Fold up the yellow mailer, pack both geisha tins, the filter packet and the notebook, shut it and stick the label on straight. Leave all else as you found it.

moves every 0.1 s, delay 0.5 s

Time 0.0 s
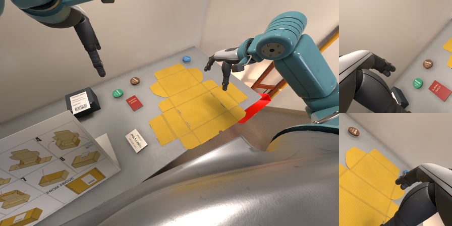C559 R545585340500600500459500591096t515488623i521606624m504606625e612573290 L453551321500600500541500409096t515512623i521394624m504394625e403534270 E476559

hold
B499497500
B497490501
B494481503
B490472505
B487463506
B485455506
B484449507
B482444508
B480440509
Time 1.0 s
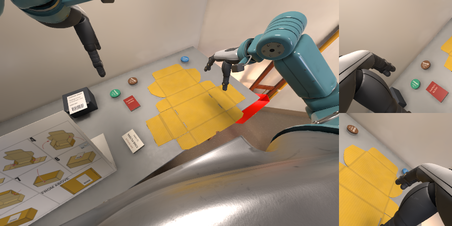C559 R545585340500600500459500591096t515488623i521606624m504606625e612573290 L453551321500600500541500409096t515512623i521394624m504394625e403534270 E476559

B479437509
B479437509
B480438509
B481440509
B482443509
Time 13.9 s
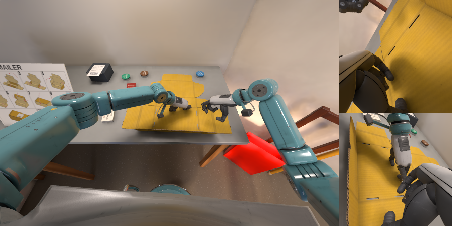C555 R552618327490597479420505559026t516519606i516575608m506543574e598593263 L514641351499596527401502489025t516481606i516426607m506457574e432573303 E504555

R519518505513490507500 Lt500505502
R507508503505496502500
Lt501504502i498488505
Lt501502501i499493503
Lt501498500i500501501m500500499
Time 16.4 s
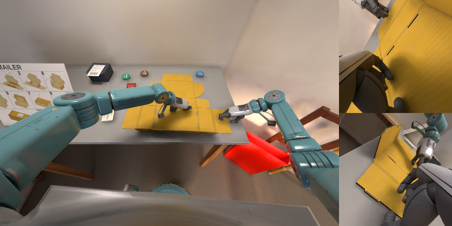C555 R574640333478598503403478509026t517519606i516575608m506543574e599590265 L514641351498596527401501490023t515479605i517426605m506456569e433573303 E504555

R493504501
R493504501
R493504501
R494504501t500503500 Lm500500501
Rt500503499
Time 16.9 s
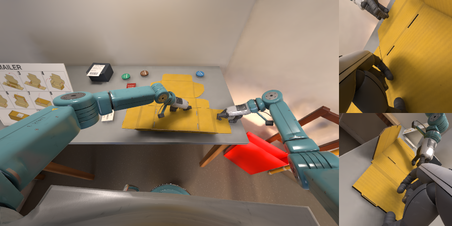C555 R572640334479598503403479509027t516518606i516575608m506543574e598591265 L514641351498596527401501490023t515479605i517426605m506456571e433573303 E504555

R495503501t500504499
R495500501t500505499
R494497501t500505498
R494494501t500506498
R493492501t500507497
R492491501
R491490501t500507497 Lt502501501
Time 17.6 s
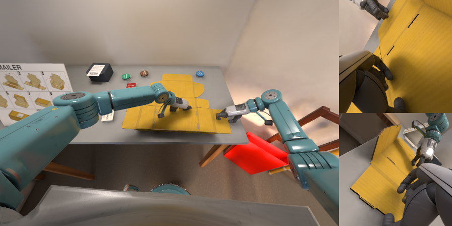C555 R571639333479598503403479509029t516515608i516575608m506543574e598591265 L514641351498596527401500490023t515479605i517426605m506456572e433573303 E504555

R489490501t501507496
R487490502t501507496
R485489502t501507497 Lm500500501
R488489502t500501500 Lt502502501
R489488502t499496502
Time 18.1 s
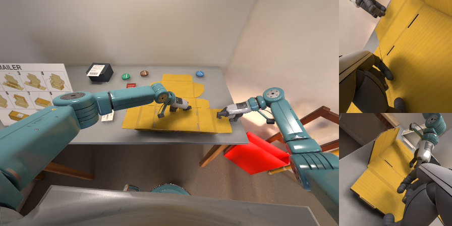C555 R571635333479598503403479510028t516516607i516575608m506543574e599591264 L513641351498596527401500490023t515479605i517426605m506456572e432573303 E504555

R497492501 Lt502502501
R514497501
R525508500
R525520500
R517521501
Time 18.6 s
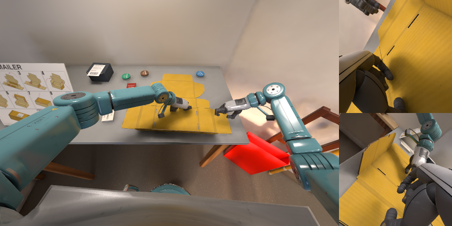C555 R565629334478598503403478509022t517523604i516575608m506543574e599591264 L514641351498596527401501490023t515479605i517426605m506456573e433573303 E504555

R508512501
hold
hold
hold
R501512501
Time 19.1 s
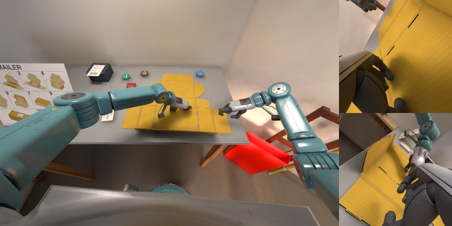C555 R573632333478597502403478509025t516519606i516575608m506543574e600590264 L514641351498596527401500490023t515480605i517427605m506456573e433573303 E504555

R501522501
R501521501
R501512502
R498506502
R495503501t500499501
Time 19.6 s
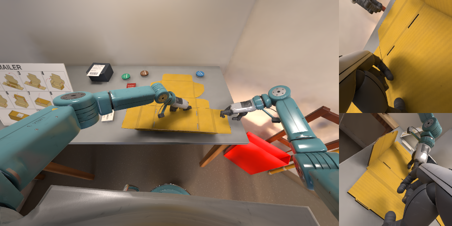C555 R574636333478597503403478509025t516519606i516575608m506543574e600590264 L514641351498596527401500490023t515480605i517427605m506456573e433573303 E504555

R493503501
R493503502
R493504501
R493504501
R492504501499500501500
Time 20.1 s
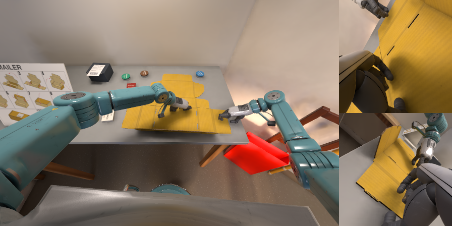C555 R574640333478598503403478509025t516519606i516575608m506543574e599591265 L514641351498596527401500490023t515480605i517427605m506456573e433573303 E504555

R491504501
R491504501t501502500
hold
Rt501504499
R493504500
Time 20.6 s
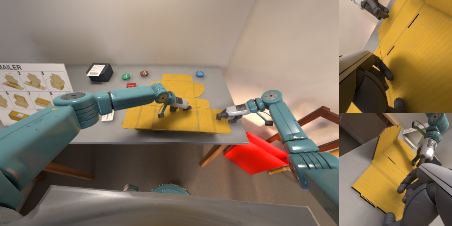C555 R571640333479598503403479510028t516517607i516575608m506543574e598591265 L514641351498596527401500490023t515480605i517427605m506456573e433573303 E504555

R493501500t501505499
R492499501t501506499
R492496501t502507498
R492493501
R492492501t501509496
R491491501
R490490502t501509496
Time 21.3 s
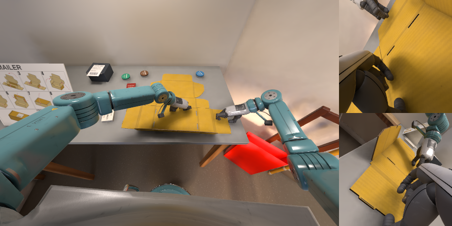C555 R571639333479598502403479510030t516515608i516575608m506543574e598591265 L514641351497596526401500490023t515480606i517427605m506456573e432573303 E504555

R492490502t499503499
R494489502t499497501
R493489502t499496502
R490488502t499496501
R491489502
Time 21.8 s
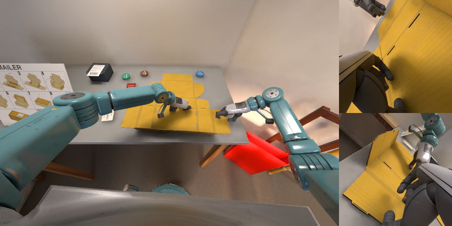C555 R568634333478598502403478509022t518522605i516575608m506543574e598591264 L514641351498596527401501490023t514480605i517427605m506456573e433573303 E504555

R506494501
R522500501
R527512500
R523522500
R513518501
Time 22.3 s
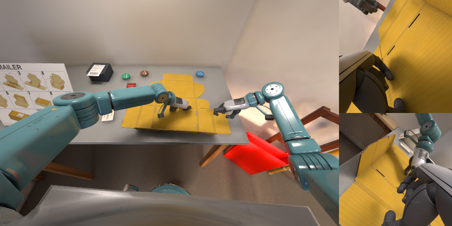C555 R564628333478598502403478509025t516519606i516575608m506543574e598591264 L514641351498596527401500490023t514480606i517427605m506456573e433573303 E504555

R505508502
hold
hold
R500512500500501500500 L498518498
R499523498500502500500 L498519498
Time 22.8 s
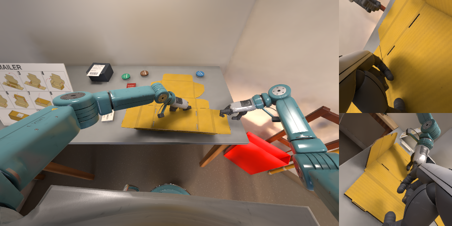C555 R574633333477597502403477509026t516518606i516575608m506543574e600590264 L514641351498596527401500490023t514480606i517427605m506456573e433573303 E504555

R499521498 L498520498
R500512501
hold
Rt502500500
hold
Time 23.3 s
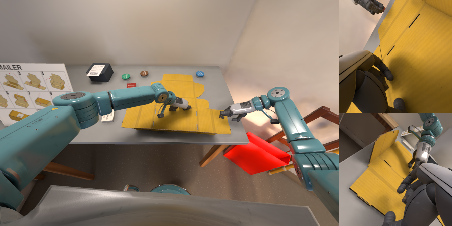C555 R574638332478597503403478511026t516518606i516575608m506543574e599591264 L514641351498596527401500490023t514480605i517427605m506456573e433573303 E504555

hold
R498504502t501500501
R496504502
R495503502
R494504502t499499501
R494504502
R495504501
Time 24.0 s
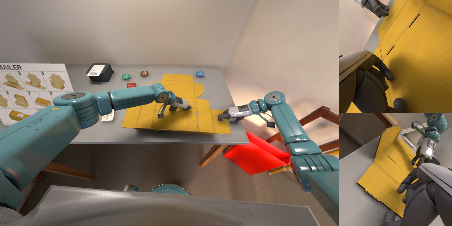C555 R574640332478598503403478511026t517519606i516575608m506543574e599592264 L514641351498596527401500490023t514480605i517427605m506456573e433573303 E504555

R495504501t499500501
R494504502t499501500
R494504502
hold
hold
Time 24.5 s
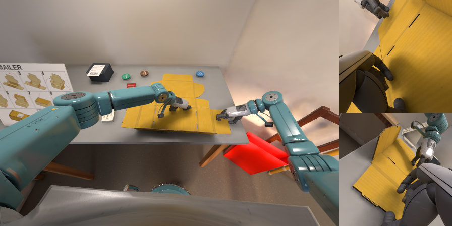C555 R571640333478598503403478511027t517518607i516575608m506543574e598592263 L514641352497596527401500490023t514480605i517427605m506456573e433573303 E504555

Rt499503499
hold
Rt499504499
hold
Rt499505499
hold
R494504502
Rt499506498
hold
R493503502
R493502502t499506498
R493500502
R493499502
R493498502
R493497502t499507497
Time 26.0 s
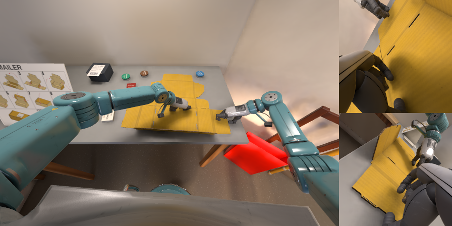C555 R571640333479598503403479512027t516517607i516575608m506543574e598592263 L513641352497596527401500490023t514480606i517427605m506456573e433573303 E504555

R492496502
R492496502
R492496502t500507496
hold
R492500503t500507496
Rt501506497
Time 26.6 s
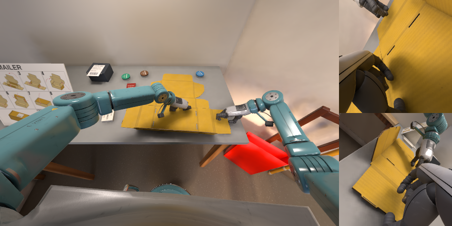C555 R571638332479598503403479511027t516517607i516575608m506543574e598592263 L513641351497596527401500490023t514480606i517427605m506456573e433573303 E504555

R491502502
R491502502
R491499502
R491495502
R489492502t500504498
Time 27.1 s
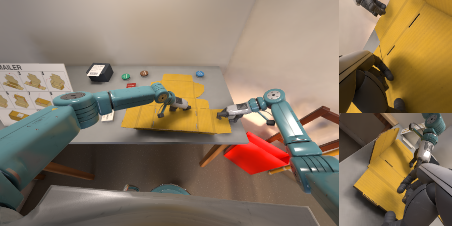C555 R571636333479598503403479512025t517519606i516575608m506543574e599592263 L513641352497596527401500490023t514480606i517427605m506456573e433573303 E504555

R488492502
R487492502t500502499
R485491502
R483491503t500501500
R484493503
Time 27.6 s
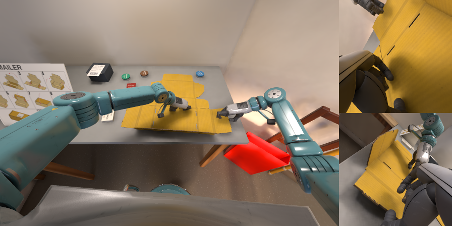C555 R570633333478598503403478511024t517521605i516575608m506543574e599592263 L513641352497596527401500490023t514480606i517427605m506456573e433573303 E504555

R499498501
R516506500t500500501
R524516500t500499501
R521522500
R512517501t499498501
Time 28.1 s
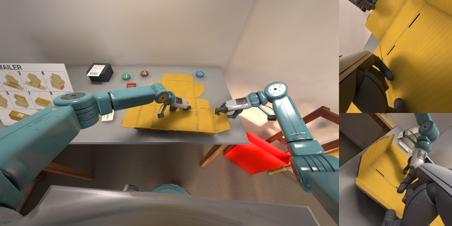C555 R565626333479598503403478511023t517521605i516575608m506543574e599592264 L514641352497596527401500490023t514480606i517427605m506456573e433573303 E504555

R505508502
hold
hold
R485494508504503494500 L494500498
R469486514508507489500 L488481499m500500501
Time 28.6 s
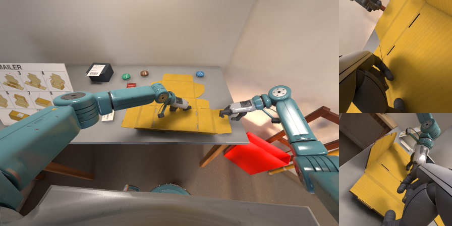C555 R573633332477597503403477511024t517520606i516575608m506543574e601591263 L514641351498596527401500490023t514480605i517427605m506456573e433573303 E504555

R459481514510508488500 L476470505501501497500
R457481513510508488500 L466469510502502494500m500500501
R455487515509507489500 L458480513502502493500
R452492517508506491500 L455486516502503492500
R451500515505504495500 L453489516502503492500
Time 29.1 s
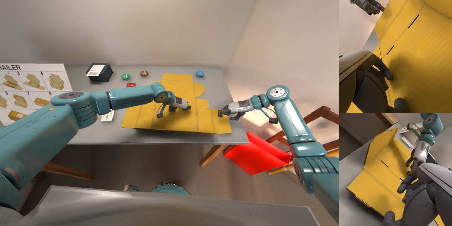C555 R567630334486599509402485514025t516519607i516575608m506543574e599592260 L511638350497597525401499490025t516481606i517425607m506456573e429571302 E504555

R450506514503502497500 L454490516503503492500
R451511513 L455495518503502493500
R452513513 L456502519502502494500
R456521511 L460514521
R462528509e476500509 L468523521501501499500
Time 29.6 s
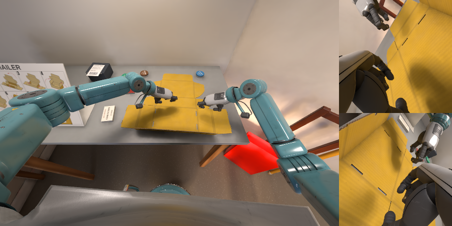C555 R544624343506597524403499525025t516519607i516575608m506543574e590595265 L490626357510595529401512494025t517481606i517425607m506456574e409568298 E504555

R477529506e486500504 L483519514
R491525502e493502499 L494507505500500500500
R498519499
R500513499 L500500500
R501511500
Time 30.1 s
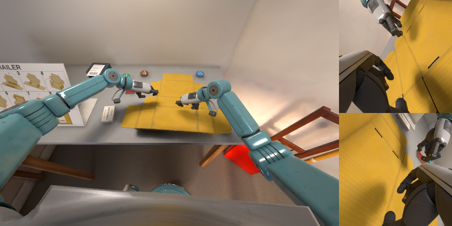C555 R520634350507597524403501525025t516519607i516575608m506543574e574596273 L469630368520593532402522498025t517481606i517425607m506456574e406573293 E504555

R501514499
Ri499502502
Rt500499501
hold
R502514499t501499501
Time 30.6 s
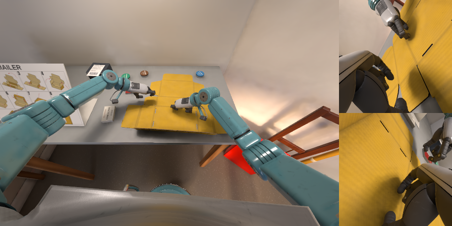C555 R517641351506596526403500525025t516519606i517574606m506543574e571597273 L467631370520593532402522498025t517481606i517425607m506456574e407574294 E504555

Ri499503503
hold
Rt501498501i499504503 L499502502
L499502503
Ri499504504
Ri499505504
hold
Ri499506504
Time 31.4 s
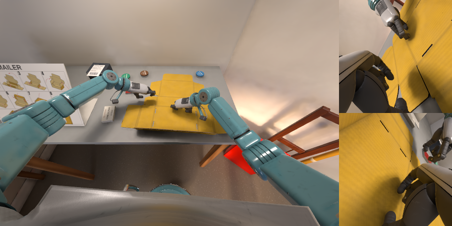C555 R517641351506596526403499525025t516519606i517574606m506543574e571597274 L467631370520593532402521498025t517481606i517425607m506456574e407574294 E504555

R502516499i499507504 L499509501
R502518499 L496521501
R502519499 L496524501
Ri498508504 L497517502e504503500
L499509502e501500501
Ri498509504 L500506502e502501500
L502505502
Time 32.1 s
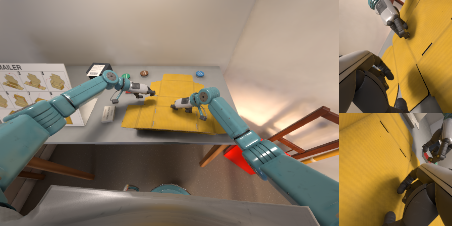C555 R516641351506596526403499525025t516518606i517573607m506543574e571597274 L467634370520593532402522498025t517481606i517425607m506456574e409576294 E504555

Ri498510505 L504504502
L506504501
Rt502498502i498511505 L506504501
L506504501
Ri498512505 L507504501t500501501
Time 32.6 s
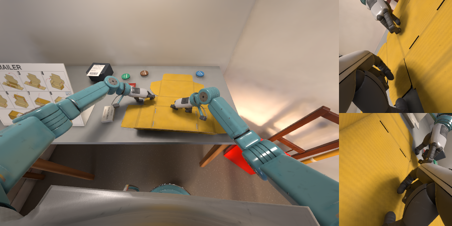C555 R517641352506596526403499525025t516519606i517573607m506543574e571597274 L466640370520593532402522498025t516481606i517425607m506456574e411577295 E504555

R502520499 L508504501
hold
Ri498513505
Lt501498500
Ri498514505
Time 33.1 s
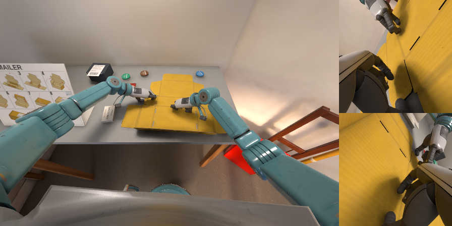C555 R517641352506596526403499525025t516519606i517573607m506543574e571597274 L468640370519593533402521498026t516482606i517425607m506456574e412577295 E504555

Lt501497499
hold
Ri498514505 Lt501496499
hold
Lt501496499
L506504500
L507504498t501495499
L508504497
hold
L508503499
L507501500499500499500t503494498
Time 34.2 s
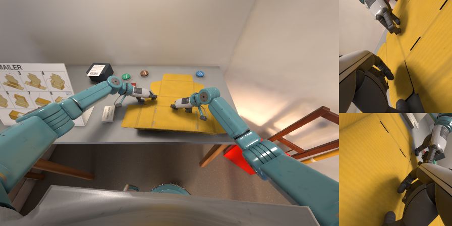C555 R517641352505596526403499525026t516519606i516575607m506543574e571597274 L468640370519593533402520497027t516483607i517425607m506456574e412577295 E504555

L507500500t504494498
Ri498513506 L507499500
L508497499
L508496499t504494497
L508496499t504493497
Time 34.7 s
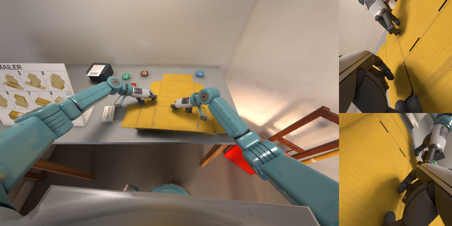C555 R517641352505596526403499525026t516519606i516575607m506543574e572597274 L468640369518593533402520498027t514483607i517425607m506456574e411577295 E504555

L508496499t505493496
Rt502498503 L509495499
L510494499
L512493498
L513492498t505496497
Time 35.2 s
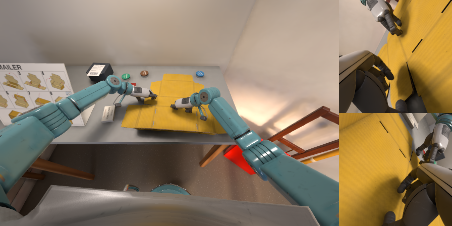C555 R517641351505596526403498525026t516518606i516575607m506543574e572597274 L468637370519593533402521497026t515482607i517425607m506456574e410576294 E504555

Ri498514505 L515492497
L516493497
L518494497t505498499
L520494497t505499500e501495504
L512500498t505501500e500497502
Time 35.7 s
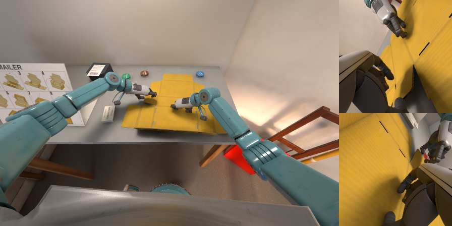C555 R517641352505596526403498525026t516518606i516575607m506543574e572597274 L469632370519593533402521497023t516479605i517425607m506456574e408574295 E504555

R502520499 L493510499t505502501e497503497
L481522501t505503501e498509493
L480531503t504503501e505513494
L487527504t501502501e508512497
L494515503t497502501
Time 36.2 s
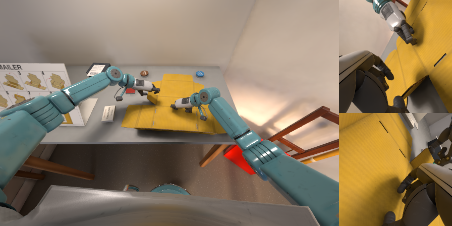C555 R516640352505596526403498525026t516519606i516576607m506543574e571597274 L473626369519593533402521498022t516478604i517425607m506456574e407570297 E504555

L498505503t496501501
hold
Lt498500500
L502505502
L505510503
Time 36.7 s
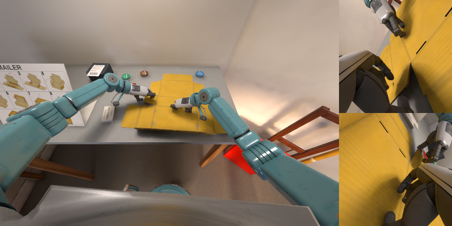C555 R516641352505596526403498525026t516519606i516576607m506543574e571597274 L467636370520593532402521498025t520481606i517425607m506456574e409575294 E504555

L509511505
L513505506
L515500506t500496500i500504500
L514497505
L511495505499502500500t500496500i500504500
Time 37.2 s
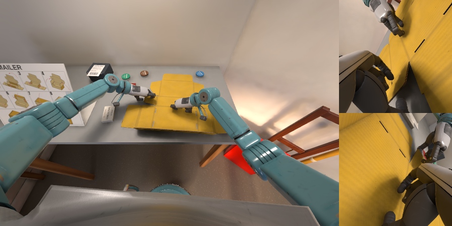C555 R516641352505596526403498525026t516519606i516576607m506543574e571597274 L467638370519593532402521498026t516481606i517425607m506456574e410576295 E504555

L509494504499503500500i500504501
L507494503499503499500t500503500i501504501
L506493503498503499500i501504500
L506493504498504500500i501505500
Rt501498503i498513506 L507493504498504500500i500505500
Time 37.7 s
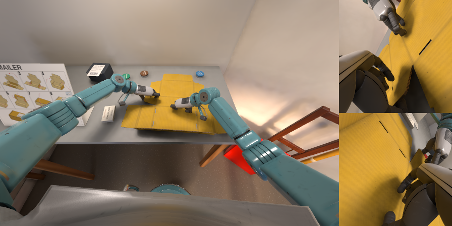C555 R516641352505596526403498525026t516519606i516576607m506543574e571597274 L474637372520593532402521499021t516478606i517429607m506456574e416576297 E504555

L507493503498503500500i500505500
L506492503499503500500i500505500
L504495503499503500500i501505500
Ri498513505 L502498503i501505500
Li501505500
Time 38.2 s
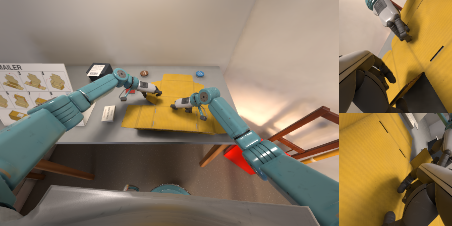C555 R516641352505596526403498525026t516518606i516576608m506543574e571597274 L478632372523593528403522505020t517482607i518436608m506456574e420573300 E504555

Li500505500
Li500505500
Li500505500
Lt500498500i501501499
Lt500492498i501505496m500500498
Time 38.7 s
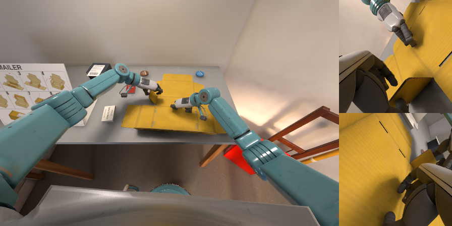C555 R516641352505596526403498525026t516518607i516575608m506543574e571597274 L480629373523594526403522508017t517482607i519442608m506456574e422572302 E504555

Lt501487497i502509493m500500497
Lt501484495i502512491m500500497
Li502508494m500500497
Rt501498502 Lt502486495i502511496m500500497
Lt502487495i502512495m500500497
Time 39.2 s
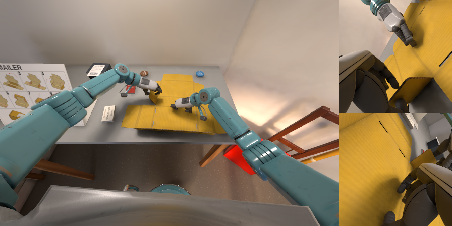C555 R516641352505596526403498525026t516518607i516575608m506543574e571597274 L480629373523594526403522508013t517480607i519447607m506456574e422572302 E504555

Li503514493m500500497
Lt502488492i503514491m500500497
Li503513490m500500497
Ri498513504
L502501496498501504500m500500497
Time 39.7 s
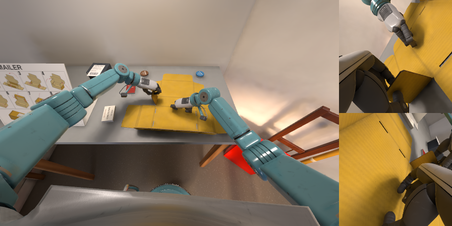C555 R516641352505596527403498525026t516518606i516575608m506543574e571597274 L480629373523594526403522508000t517467607i520453605m506456568e422571302 E504555

L506493481495504512500e484486502
L509492465490506515500e482481503
L508500454483505513500i504514488m500499499e489486502
L507512453480504511500
L506524459480503509500
Rt501498503 L505527472484502506500
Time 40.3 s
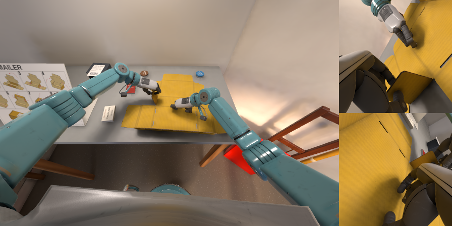C555 R516641351505596526403498525026t516518606i516576607m506543574e571597273 L481626369517596524402515510000t517467608i520453606m506456564e419569302 E504555

L503522486t500490492i504516485
Ri498512505 L501519495
L499517499
L498516500
Ri499511505
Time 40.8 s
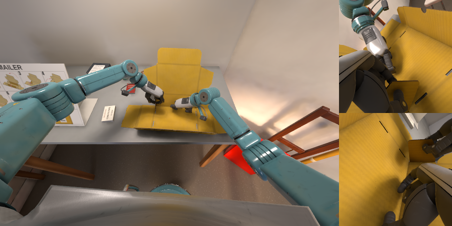C555 R517641352505596527403498525026t516518606i516576607m506543574e571597274 L483628350501600498401501513000t519467607i520452608m507454560e418566303 E504555

Lt498488492i503515489
hold
Ri499510505
R506509497t500490507i498518507 L498513502
R514489493t498482514i499526513 L498516502
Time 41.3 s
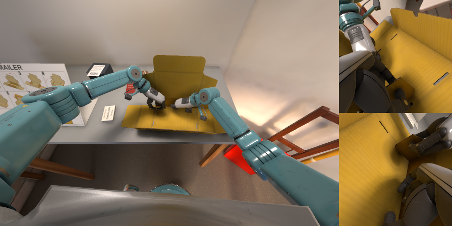C555 R516641352505596527403498525026t516519606i516576608m506543574e571597274 L484632347499600494401500514000t521467606i520452606m506455562e419568303 E504555

R527476491498499500500t498479515i499527514 L498517501
R541474493499497504500t499482510i502512509
R551480494498496506500t500493505i501496505
R555486494497496507500t502499502i500491503
R556488495497496507500t501502501
R556489495498495507500
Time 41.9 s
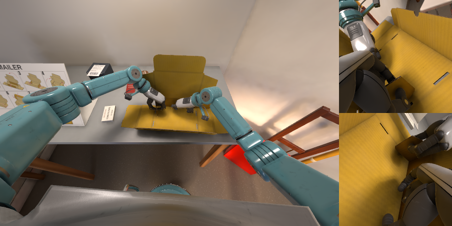C555 R520637349506597525403499525048t516507617i514597618m506543574e577597272 L484633346500600493401501514000t523467606i520452606m506455562e420568302 E504555

R555490495498495507500i500499500
R555491495497496507500t499500500
R549497501498497505500
R539508511499498503500
R526515519499499501500
